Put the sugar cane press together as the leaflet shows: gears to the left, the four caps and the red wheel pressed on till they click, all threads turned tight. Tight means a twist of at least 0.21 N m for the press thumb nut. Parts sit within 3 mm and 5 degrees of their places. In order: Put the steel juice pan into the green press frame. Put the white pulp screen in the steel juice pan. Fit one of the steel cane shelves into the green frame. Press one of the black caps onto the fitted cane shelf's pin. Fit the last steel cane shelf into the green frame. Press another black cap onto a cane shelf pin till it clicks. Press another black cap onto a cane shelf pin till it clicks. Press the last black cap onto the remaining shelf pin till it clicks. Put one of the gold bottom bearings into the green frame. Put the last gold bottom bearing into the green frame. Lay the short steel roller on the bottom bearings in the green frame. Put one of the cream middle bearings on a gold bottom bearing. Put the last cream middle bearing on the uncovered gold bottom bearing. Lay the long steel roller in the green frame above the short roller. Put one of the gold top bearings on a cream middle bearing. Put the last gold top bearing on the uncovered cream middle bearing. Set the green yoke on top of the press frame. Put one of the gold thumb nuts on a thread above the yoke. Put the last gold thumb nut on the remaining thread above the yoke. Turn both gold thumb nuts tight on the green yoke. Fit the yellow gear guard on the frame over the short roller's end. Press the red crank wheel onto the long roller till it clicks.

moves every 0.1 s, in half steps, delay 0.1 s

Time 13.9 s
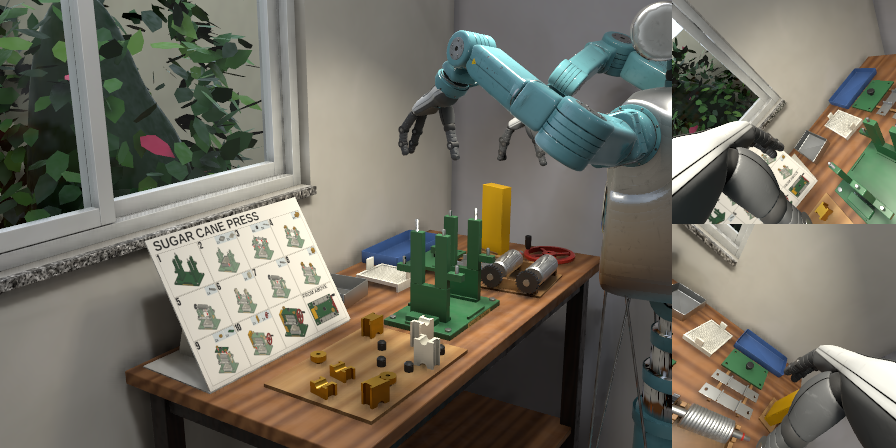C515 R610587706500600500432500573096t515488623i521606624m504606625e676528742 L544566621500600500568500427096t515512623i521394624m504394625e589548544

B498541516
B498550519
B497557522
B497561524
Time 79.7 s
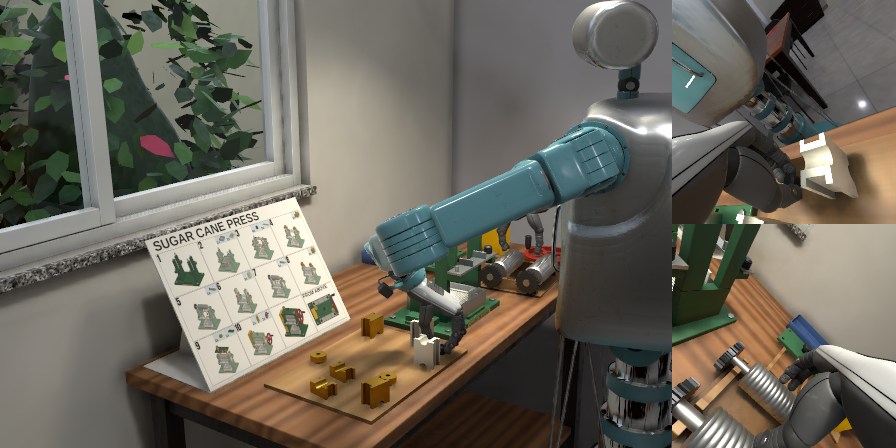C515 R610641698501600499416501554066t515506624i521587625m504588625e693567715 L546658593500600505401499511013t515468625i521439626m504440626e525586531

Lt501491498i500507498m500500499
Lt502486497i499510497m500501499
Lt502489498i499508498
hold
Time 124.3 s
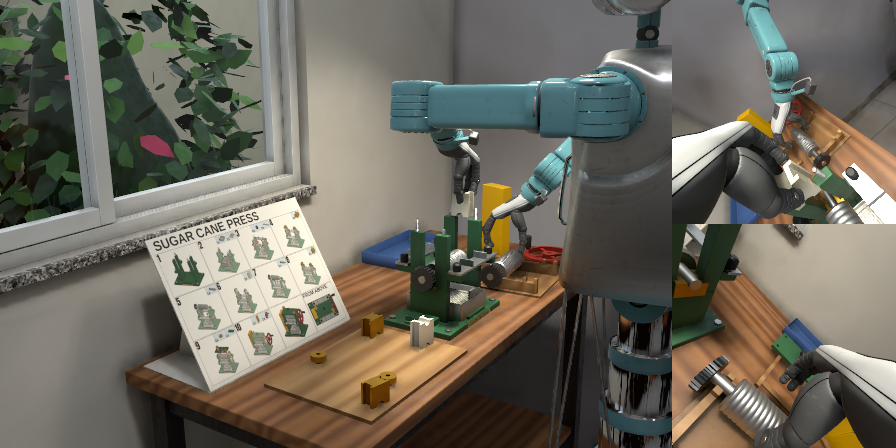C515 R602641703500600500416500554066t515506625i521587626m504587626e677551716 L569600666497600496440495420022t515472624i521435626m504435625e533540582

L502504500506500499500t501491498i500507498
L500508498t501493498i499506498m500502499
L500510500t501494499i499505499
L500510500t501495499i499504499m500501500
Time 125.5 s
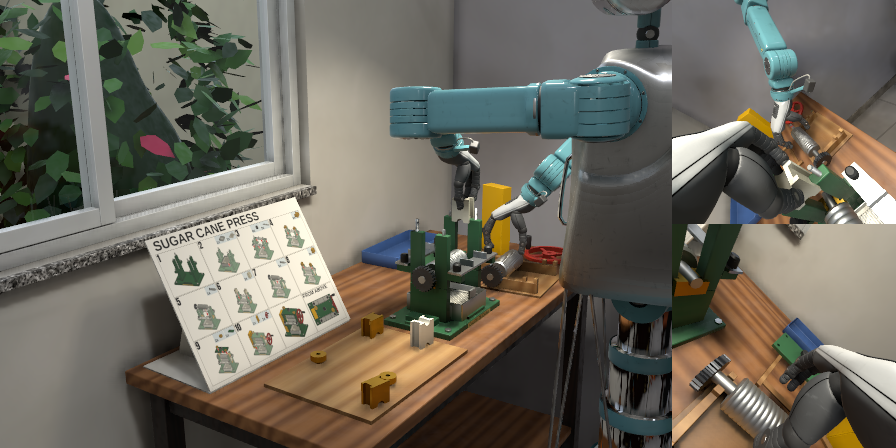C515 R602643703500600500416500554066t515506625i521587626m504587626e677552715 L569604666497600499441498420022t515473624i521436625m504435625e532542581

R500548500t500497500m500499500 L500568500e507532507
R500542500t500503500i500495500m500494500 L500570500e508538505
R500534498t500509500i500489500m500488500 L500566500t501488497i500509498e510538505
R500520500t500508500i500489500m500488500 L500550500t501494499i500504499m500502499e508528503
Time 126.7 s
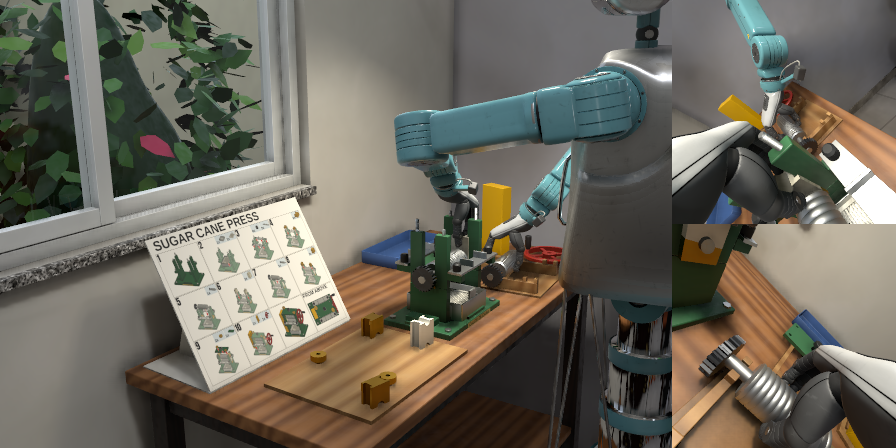C515 R601654703500600500416500554042t515516624i521574625m504574625e672558714 L569625666498600499441498420033t515477625i521430626m503430625e535554583

Rm501479493
hold
Ri494466487 Lm501500500
Rt504545484i493468489m500481494
Rt503542486i493470490
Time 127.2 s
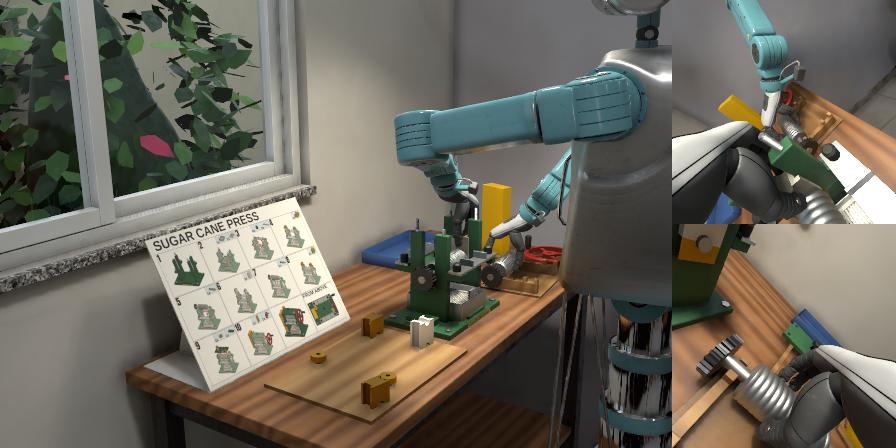C515 R601654703500600500416500555042t516516624i527573625m505574625e672558714 L569625666498600499441498420034t515478625i521429626m504429625e535554583

Rt503538488i494472491m500483495
Rt505535490i498474492m500484495 L500484500t500502500i500497500m500497500
Rt505533491i497475493m500485496 L500458500
Rt505531491i497476493 L500434496500490500500
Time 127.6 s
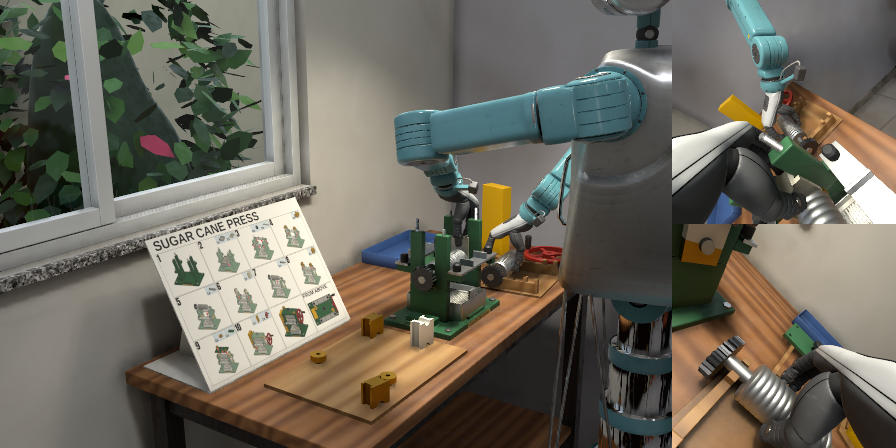C515 R601654703500600500416500554042t514516624i523573626m504574626e672558714 L569624666497600499441498420035t515478625i521429626m504428625e535553583

L501418492500478500500
Rt505533491i498475493 L498412482500468500500e480424476
Rt505539487i499471490m501482494 L491414469498464500500e479422464
Rt506543485i499469489m501481493 L484426456498462498500e479436450
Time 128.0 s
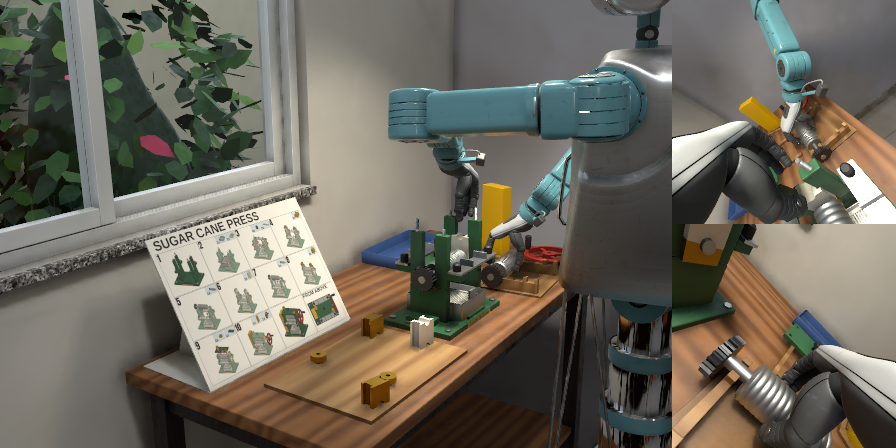C515 R601654703500600500416500554043t515516624i521573626m504574626e672558714 L569607664497600499453498412038t515480625i521426626m504426625e531541579

L477442446498462498500e479446440
Rt506544485i500468489 L470460437498462498500
Rt506544484 L464478430498460498500
L459496424498460500500
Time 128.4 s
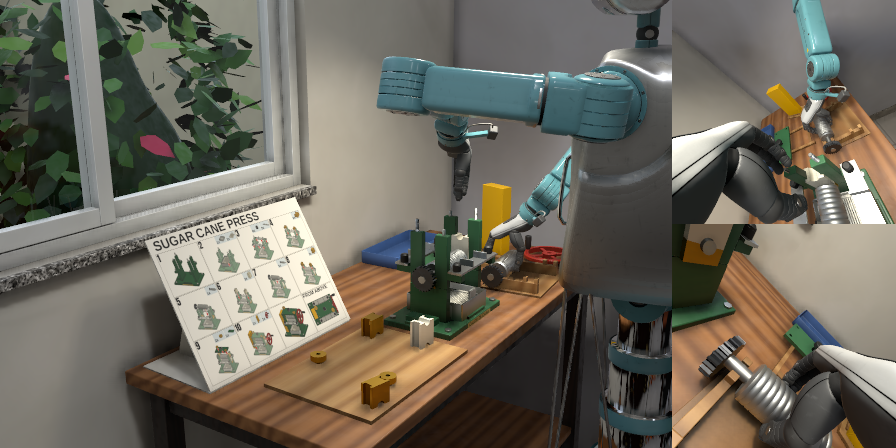C515 R601654703500600500416500554042t515516624i520573625m504573626e672558714 L563594653499600498479498402038t515480625i521426626m504426625e527529567

Rt505543485i498470489m500482494 L455510422498462500500
Rt504541486i497471490 L453524419498462498500
L453538419498462498500
Rt504539488i498472491m500483495 L455550420498462500500e499530424
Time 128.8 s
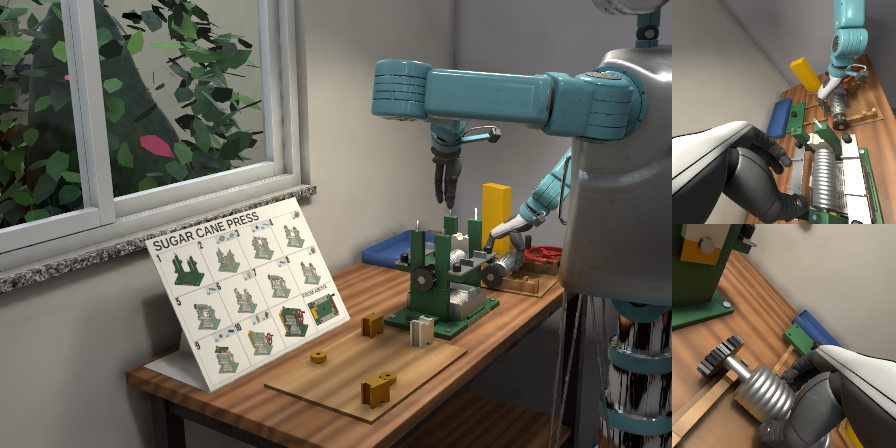C515 R601654703500600500416500554042t516516624i522573625m504573626e672558714 L554596636500600497509497400038t515480625i521426626m504426625e523531549

L457560422498462500500e504534430
L458568428498462500500
L462576434498462500500
Rt505538488i500473491 L469586441498462500500
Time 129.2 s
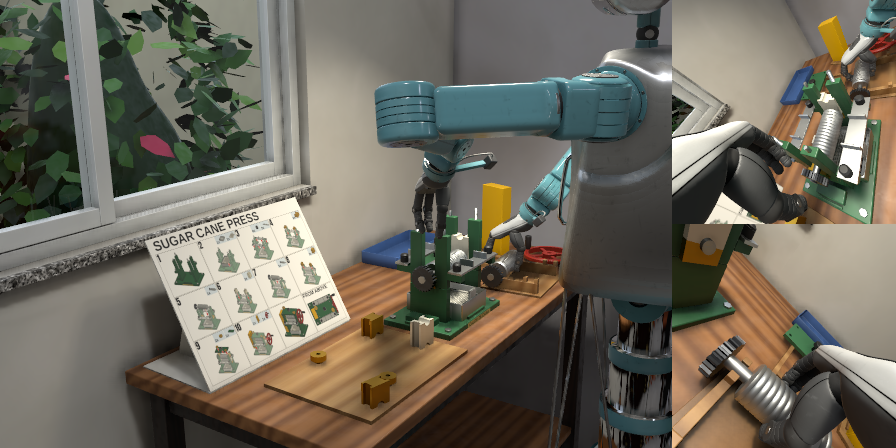C515 R601654703500600500416500554042t515516624i520573625m504573626e672558714 L544608619502600497537496407038t515480625i521426626m504426625e524539533

Rt505537489m501484495 L477590448498462500500
L484592456498464500500e509550489
L491594467498466502500e507554507
L498580480500472502500e507550513
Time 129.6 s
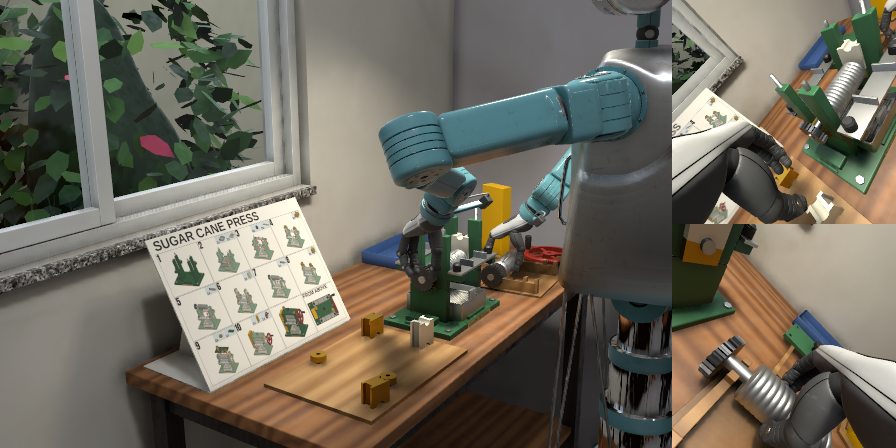C515 R601654703500600500416500554042t515516624i520573625m504574626e672558714 L539627608504600496561495421038t515480625i521426626m504426625e526550527

L501556488500480500500
L503530494500488500500
L502512498
hold
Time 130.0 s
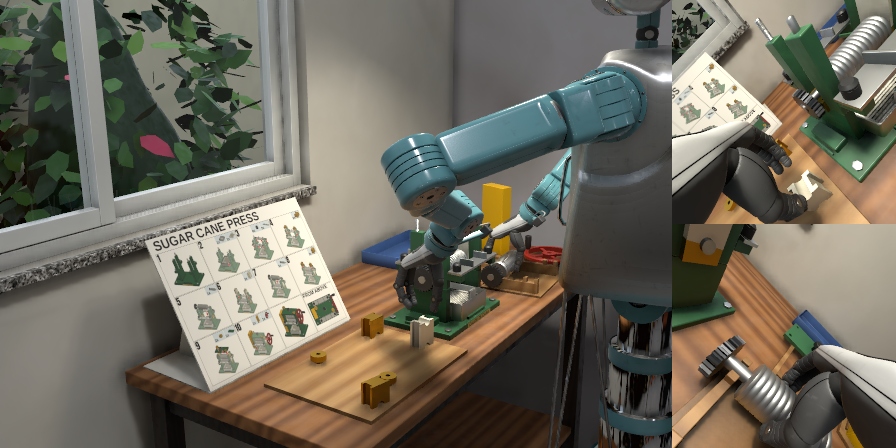C515 R601654703500600500416500554042t515516624i520573625m504574626e672558714 L538640605504600496573495432038t515480625i521426626m504426625e528559529

L500500500
hold
L500514498
L502538498500502500500t500498500i500501500m500501500
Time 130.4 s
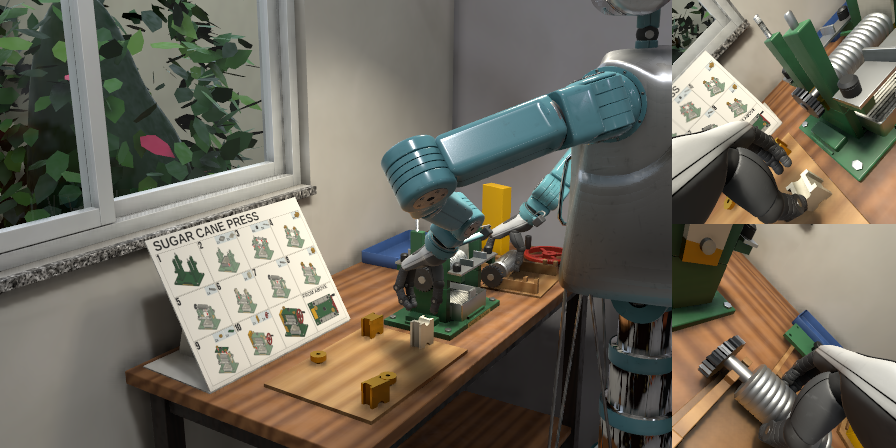C515 R601654703500600500416500554042t515516624i520573625m504574626e672558714 L538642605504600497573495432038t515480625i521426626m504426625e528560529

L502548500t500493500i500506500m500505500
L500544500
L500530500t500494500i500506500m500505500
Lt500496500i500505500m500505500
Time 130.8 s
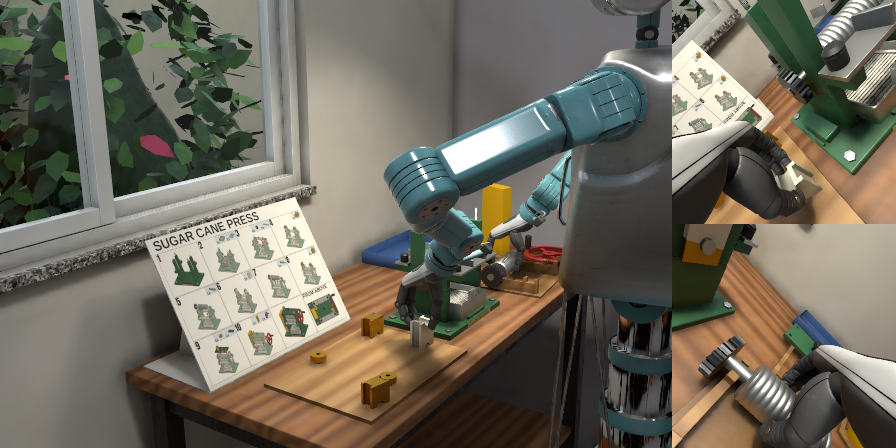C515 R601654703500600500416500554042t515516624i520573625m504573626e672558714 L538650605504600496573495431028t515474625i521431626m504430625e529564530

L500502500t500495499i500504499m500502499
Lt502479493i500514495m500506497
Lt504466486i499522492m500510496
Lt504469487i499520493
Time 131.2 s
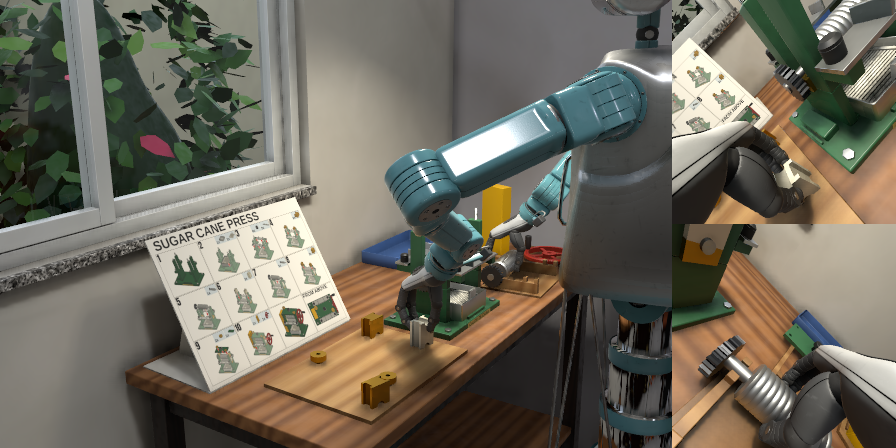C515 R601654703500600500416500554042t515516624i520573625m504573626e672558714 L538651605504600496573495431022t515471624i521434625m504433625e529565531

Rt504538488 Li499521493
L500482500500504500500t503472489i499521493
L500456500500508500500t503475491i499519494e491468491
L499428506500518500500t502478492i500517494m500508497e487448485
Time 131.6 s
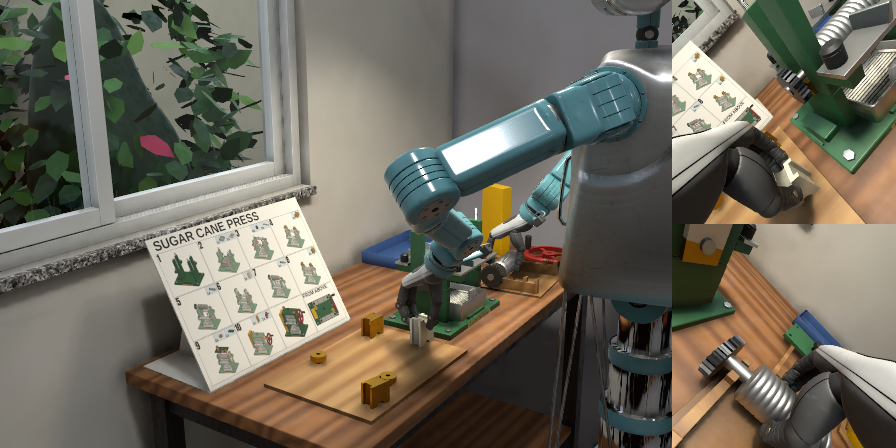C515 R601654703500600500416500554042t515516624i520573625m504574626e672558714 L538648605504600496571495430021t515469624i520434625m504433625e529564530

L501410512500528500500t502482494i500514496m500506498e488436481
L502402518500536500500t502485495i500512496m500505498
L506400525498538500500t501487496i499510497m500505499
L509400531498538500500m500504499
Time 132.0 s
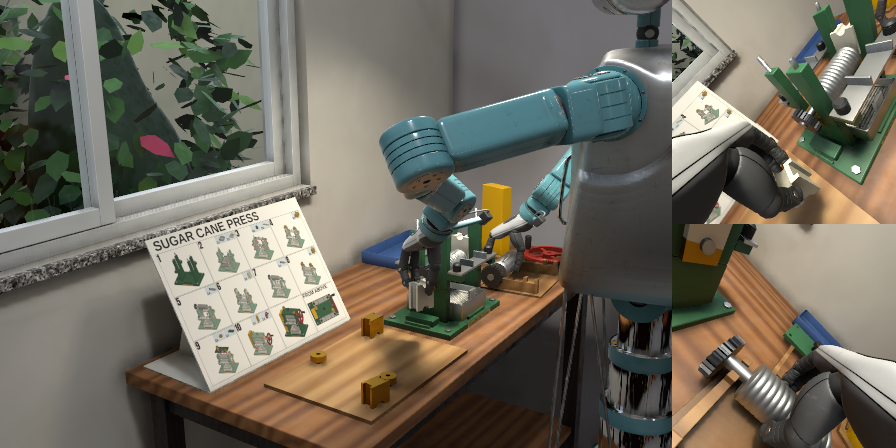C515 R601654703500600500416500554042t515516624i520573625m504574626e672558714 L539629608503600496554495416022t515470624i521434625m504433625e526551527

L513402533500538500500t502484495i500512496m500505498
L517406536500538500500t502481494i500513496m500506498e493434511
L519410538500538498500t502480494i500514496e496434524
L519414538500536498500t502478493i499515496m501507498e498440522
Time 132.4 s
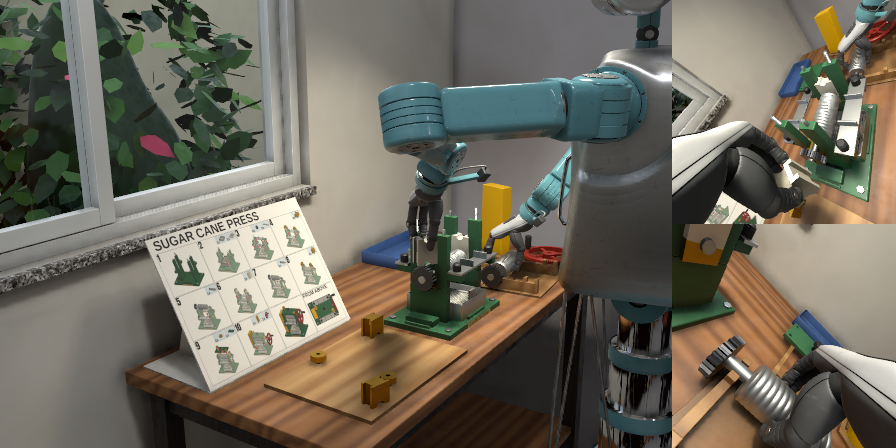C515 R601654703500600500416500554042t515516624i520573625m504574626e672558714 L542608615501600495528495404022t515471624i521434625m504433625e525538528

Re500498500 L519420538500536500500e500446526
L519430538500538500500t502479493i499515495e501452530
L517438538500538500500t502481494i499514496m500506498
L515448536500538500500t502483495i499513496
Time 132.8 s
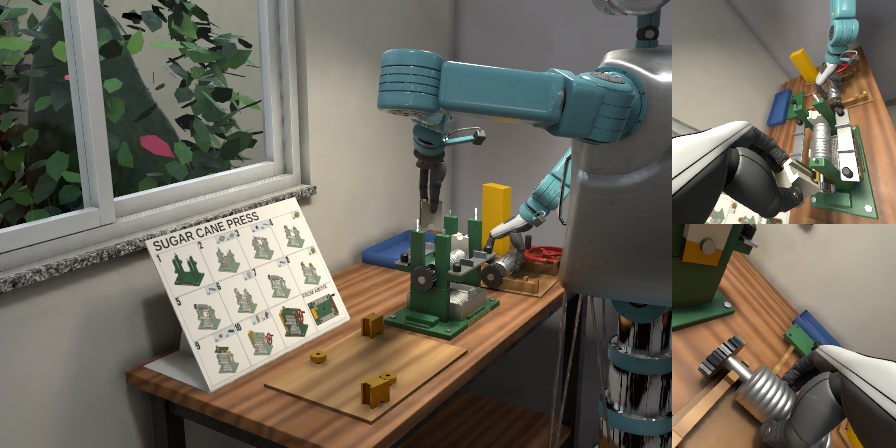C515 R601654703500600500416500554042t515516624i520573625m504574626e672558714 L545592623500600495501495400021t515470624i521434626m505433625e525526533

L513460533500538500500t502484495i500512496
L509474533500538498500m500505498
L505488531500536498500t502485495i500511496
L502506526500536500500
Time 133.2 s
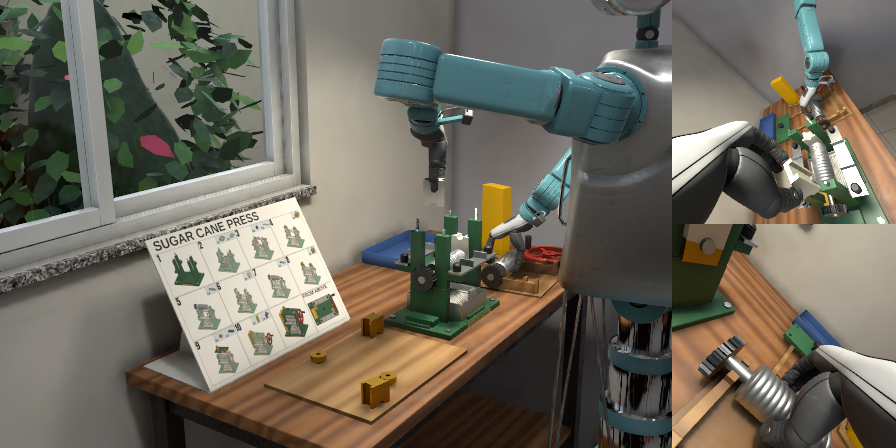C515 R601654703500600500416500554042t515516624i520573625m504574626e672558714 L548584631499600495473495404022t515471624i522435625m504433625e525522540

L498524522500538500500t502482494i499512496
L495544516500538500500t503477492i499515495m500507497
L493560511502534500500t504473490i499518494m500509497
L493560505502524502500t504472490i499519494e498536522
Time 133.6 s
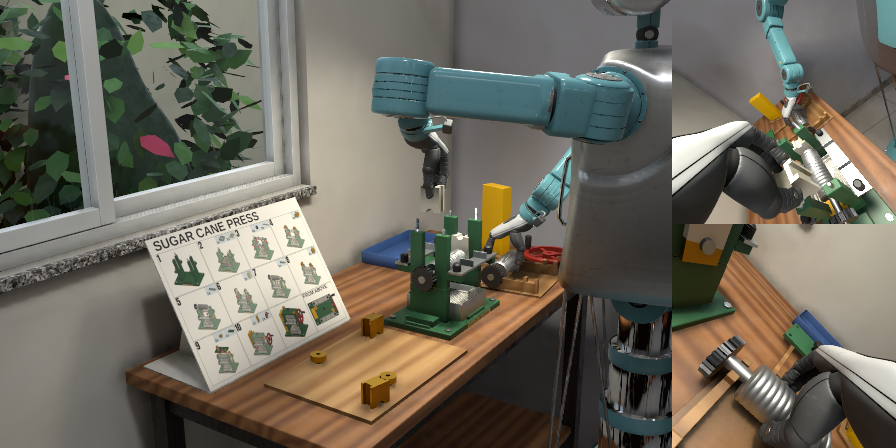C515 R601654703500600500416500554042t515516624i520573625m504574626e672558714 L547591635498600495448495415021t515471624i521435625m504434625e523529548

L498546502500512502500t504472489e499524512
L500528500500504500500t503472490e500510504
L502512498500502500500t503476491i499517494m500508497e500504502
L500500500t502479493i499515495m500507497
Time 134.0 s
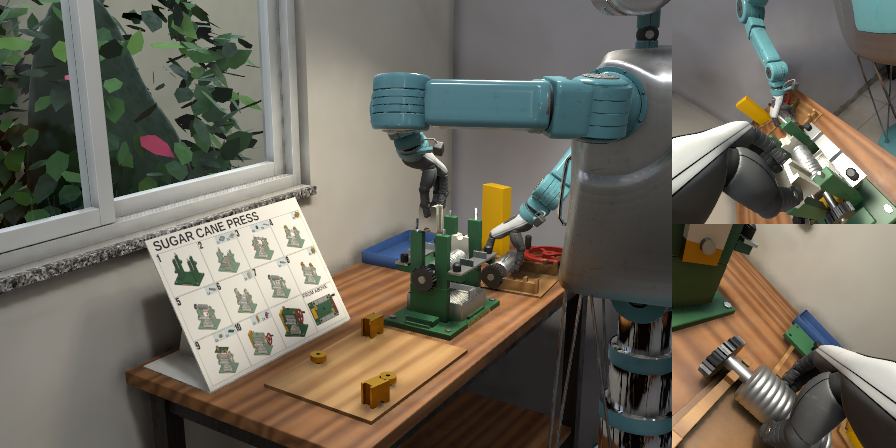C515 R601654703500600500416500554042t515516624i520573625m504573626e672558714 L546600635497600496441495420021t515470624i521435625m504434625e523535551

Lt502482494i499513496m500506498
Lt502484495i499511496m500505498
L500500498502500498500t502485496i500511497m500504499
L500502498504498496500t502486496i500510497
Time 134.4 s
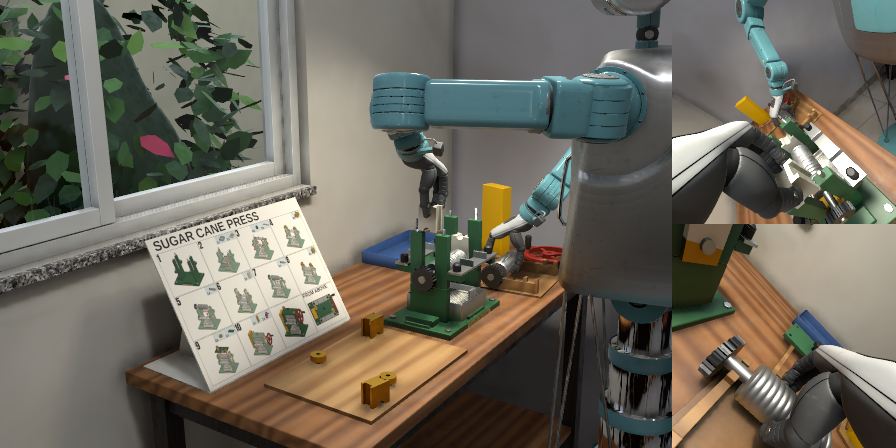C515 R601654703500600500416500554042t515516624i520573625m504574626e672558714 L546600636497600496440495420022t515471624i521434625m504434625e523535551

L500506498t502483495i500512496m501505498
Rt503538489m501483494 L500508498
L500510500t502482494i499513496
L500510500t502479494i499514496m500506498
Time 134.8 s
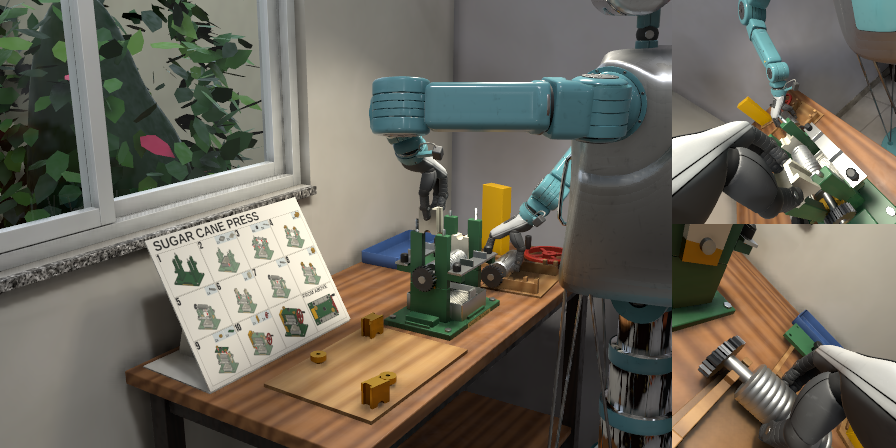C515 R601654703500600500416500554042t515516624i520573625m504573626e672558714 L546601635499600498441497419022t515471624i521435625m505434625e523536550

L500508500t502477492i499515495
Li499516495m500507498
hold
Lt503479493i500515495
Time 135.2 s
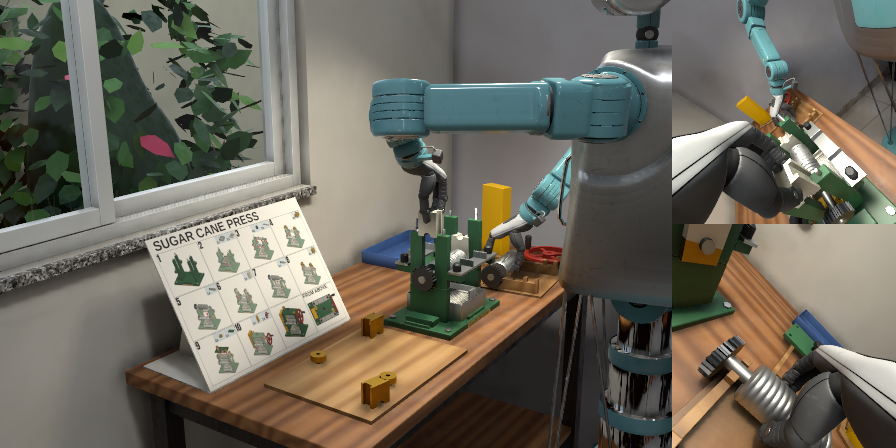C515 R601654703500600500416500554042t515515624i520573625m504573626e672558714 L546603635499600498441497419021t515470624i520434625m504433625e523537550

Rt503539488i500472491 Lt502480493
L502512498t502481494i500514496m500506498
L502532498
L500552500
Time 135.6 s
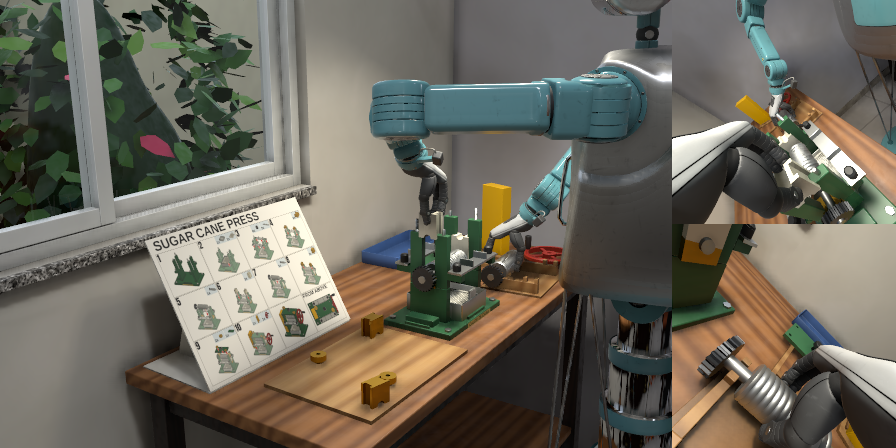C515 R601654703500600500416500554042t515516624i521573625m504573626e672558714 L546605635499600498441497419022t515470624i521434625m504433625e523538550

L500566500t502482495
L500570500i499513496e503534512
L502566500t502484495i499512496m500505498e505532514
L502550500t501492498i500506499m500502499e503522506
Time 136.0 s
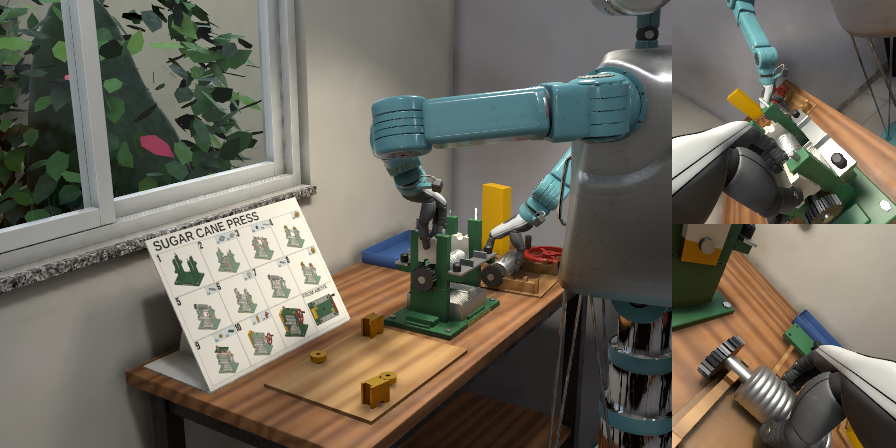C515 R601654703500600500416500554042t515516624i521573625m504573626e672558714 L546619635499600497441497419022t515471624i521434625m504434625e523545552

L500532500t500500499i501500500m500499500
L500516498t500501500i500499500
Lt500501500i500498500m500498500
L500500500t500501500i500498500m500498500
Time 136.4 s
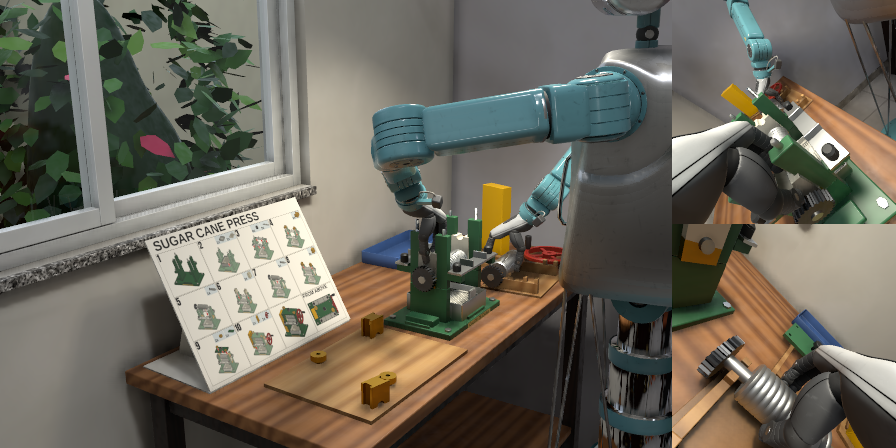C515 R601654703500600500416500554042t515515624i521573625m504573626e672558714 L546625635499600498441497419026t515473624i521432626m504432625e524549553

Lt500502500i500497500m500497500
Lt500503500i500497500
Lt500504500
R502496498 L500494500m500499500
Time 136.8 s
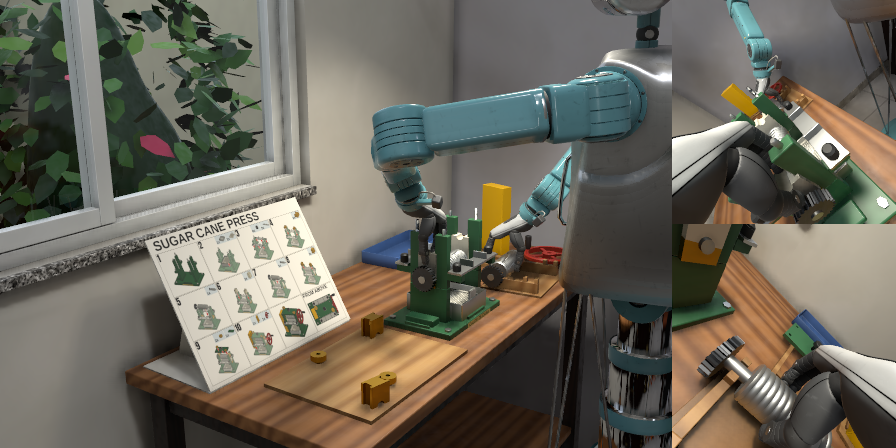C515 R601654703500600500416500554042t515516624i521573625m504573626e672558714 L546625635499600498441497419031t515475624i521429626m504429625e524549553

R502472500 L500470500t500504500i500497500m500497500
R500444500 L502444498500496500500
R490410499 L505424492500482500500
R485388493500502500500t504538489i499474492m500484495 L503416488500468500500e495432467
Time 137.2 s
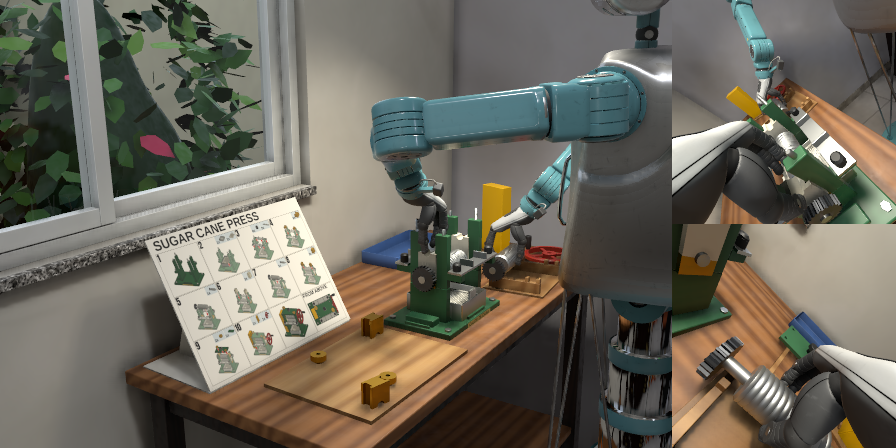C515 R602647703501600500416501554042t514515624i521572625m504573626e674555715 L547617635498600498443497418037t514479624i521427626m504427625e523545552

R473382487 L502426482500462500500t501501500e499434468
R463386483 L500444480498462498500e501446464
R456390476500502502500t503536490i500476492m500485495 L494464477498460498500e503462468
R453392470t503535490m500486495 L488480475498460500500e503476468
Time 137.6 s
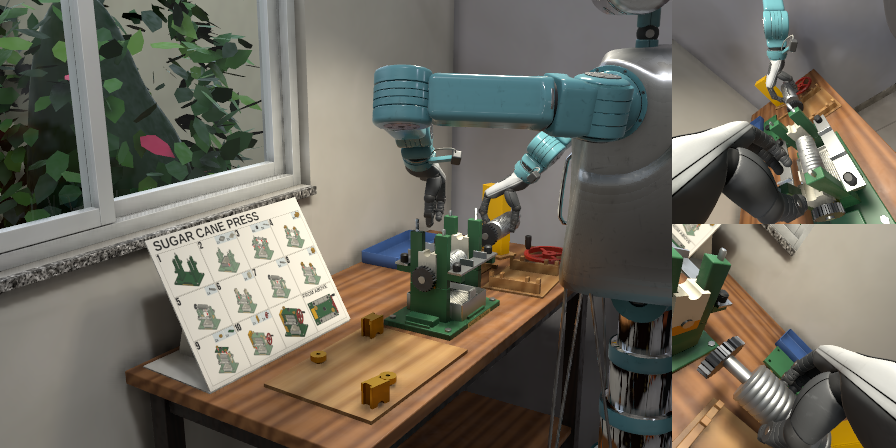C515 R596625700501600500417501555042t515515624i521572626m504572626e675545716 L547602632499600497468497405039t515480624i521426626m504426625e523532545

R451398463t503534491i499477493 L482496474500460500500
R450402459i499478493m501487495e446450497 L476508476500462500500
R448410451500502498500t503533491e434450494 L472522475498462500500
R443414443e423454487 L468532475498460500500
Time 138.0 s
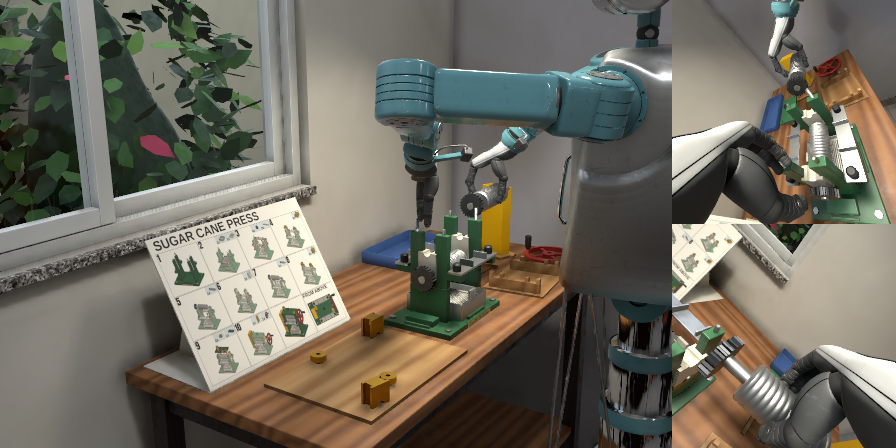C515 R584602691500600500417500556043t515514624i522572626m504572626e663533716 L541603626500600496500496400039t515480624i521426626m504426625e524531537

R442428432500502500500t502535491e412462478 L462542476500460500500
R441438424e406466471 L460548476500462500500
R442456414500502500500e399474463 L456556476500462500500
R440470410e396480452 L452558479500460500500
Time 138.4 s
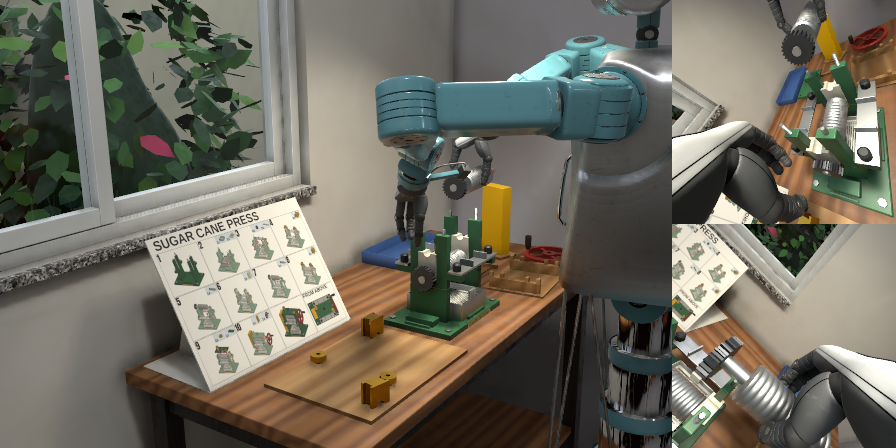C515 R573592677501600500418501557043t515514625i522572626m505572626e648528713 L534612622502600496526496404039t515480624i521426626m504426625e524536534

R444492408500502502500e400488447 L450564479500460500500
R446508409t503536490i498478493 L450566479500462500500
R452528415500502500500 L450568481498462502500
R460542428500502500500 L447568483498462502500
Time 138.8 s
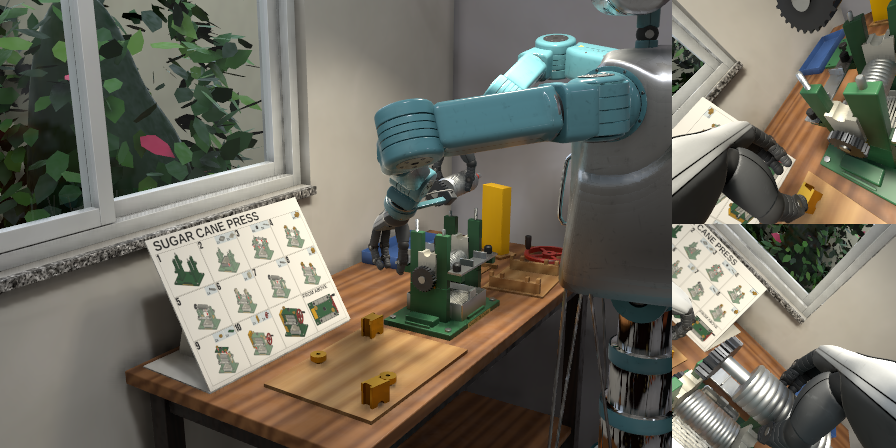C515 R560592657500600500419500558043t515514625i522572625m504572626e627526701 L523626617503600496553495415039t515480624i521426626m504426625e524545532

R476552456t504538489i499476492m500486495 L447568483500462502500
R490556479500502502500e478536482 L453564484500466500500
R499566494e487540489 L465548489500474500500e503524514
R502570500e493544491 L475532492500482502500
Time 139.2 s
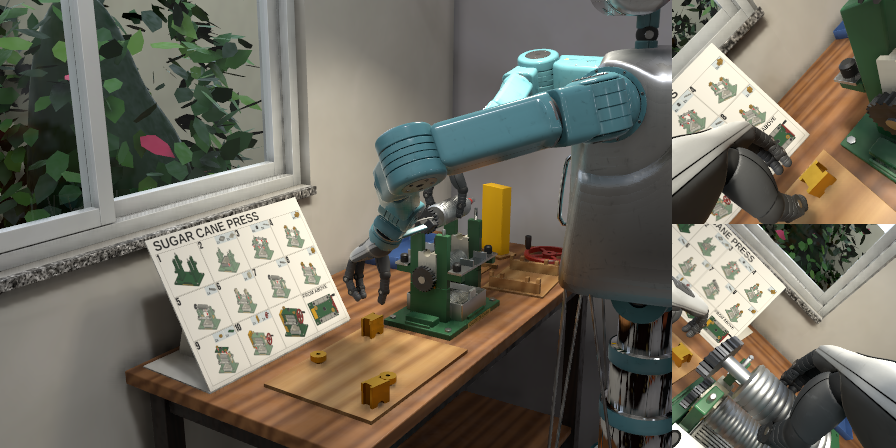C515 R556605649500600500420500560043t515514625i522572625m504572626e615534692 L512640614505600496573494432039t515480624i521426626m504426625e525554534

R502554502e497536494 L486514497
R502534500e498522496
R502512500e498506498
Re500498500 L502500498
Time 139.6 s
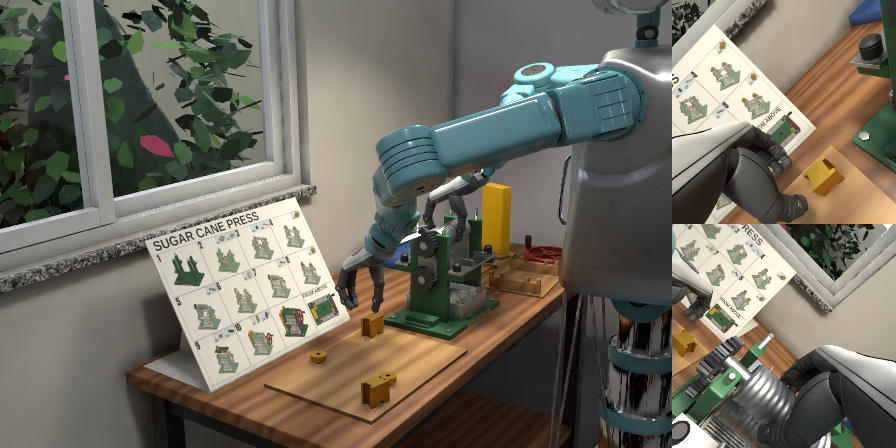C515 R556617649500600500420500560043t515514625i522572625m504572626e614543691 L509643613504600496577495436039t515480624i521426626m504426625e526556536

hold
R500490498
hold
hold
hold
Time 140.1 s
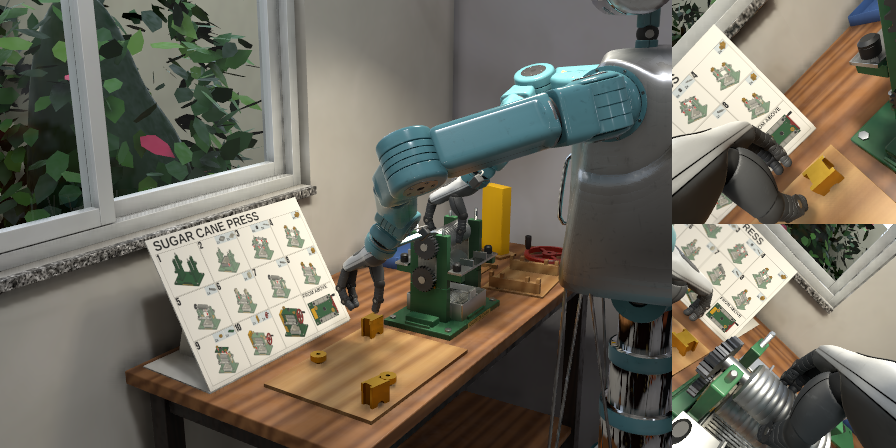C515 R556618649500600500420500560043t515514625i522572625m504572626e614543691 L509643613504600496577495436039t515480624i521426626m504426625e526556536

R500490498
hold
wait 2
R498498502500498500500 L514510519
R495504506 L527522537
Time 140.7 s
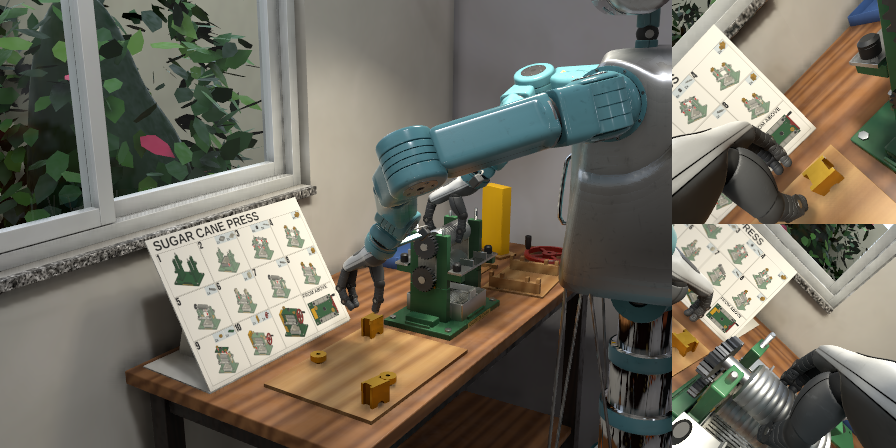C515 R556617649500600500420500560043t515514625i522572625m504572626e614543691 L510643614504600496577495436039t515480624i521426626m504426625e526557537

R497510506 L525526532
R500518502t502530494i499482495m500489497 L514524517t500498500i500504500m500503500
R500516498t501510499i499494499m500496499 L507528507t500495500i500506500m500505500
R500508498t500499500i500501500m500501500 L502530500i500506500m500505500
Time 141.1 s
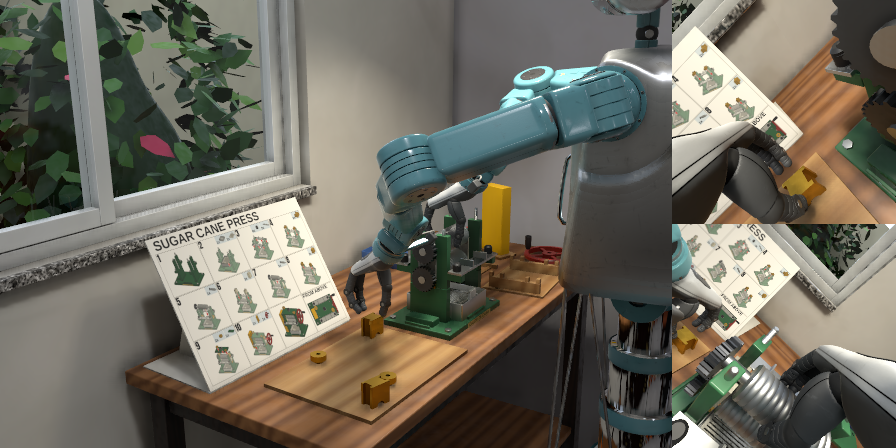C515 R555621650500600500419500559043t515514625i522572625m504572626e614545691 L514648619504600496577495436038t515480624i521427626m504427625e526561542

R502502498t500499500 L500520500t500496500i500506500m500505500
Rt500499500i500502500m500502500 Lt500497500m500505500
Rt500499500i500502500m500502500 Lt500497500i500502500
Rt501497500i500506500m500506500 Lt500496500
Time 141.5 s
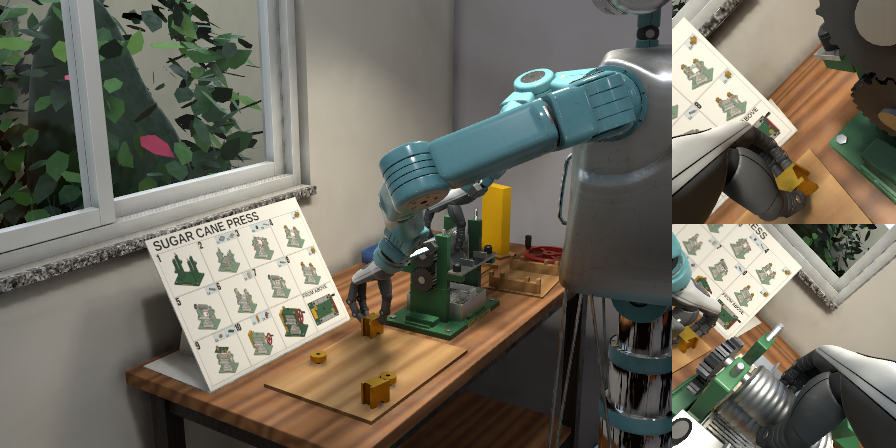C515 R555622650500600500419500559048t515511625i522574626m504574626e614546690 L514652620504600496577495436026t516475624i521434626m504433625e527563544

R502502500t500495500i500509500m500509500 Lt500493499i500507498m500503499
Rt500498500 Lt502478493i499517494m500508497
Rt500501500 Lt503467486i499525490m500513495
Lt503471489i499521492m500510496
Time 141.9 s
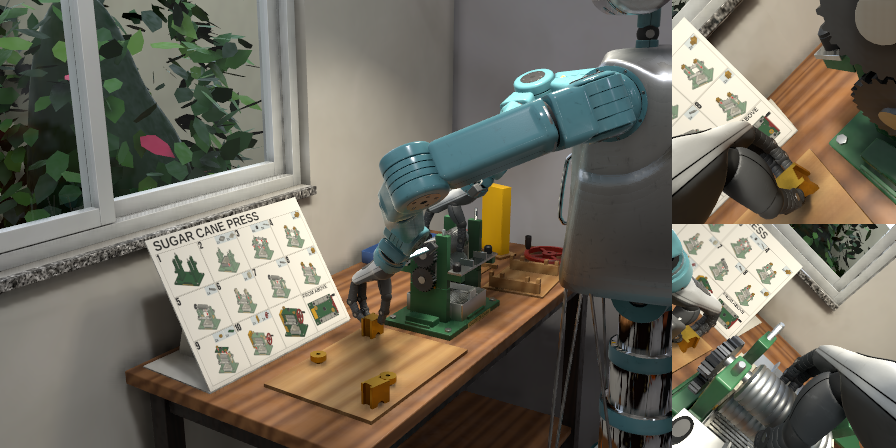C515 R555622649500600500419500559059t515508625i522582626m504582626e614546690 L514652620504600497577495436022t516473624i521436625m504435625e527563544

R500500502 Lt502474490i499520493m501510496
R500502502 Lt502477492i498518494m501509497
Lt501482494i498515495m500507497
Rt500501500 Lt501486496i499511497m500505498
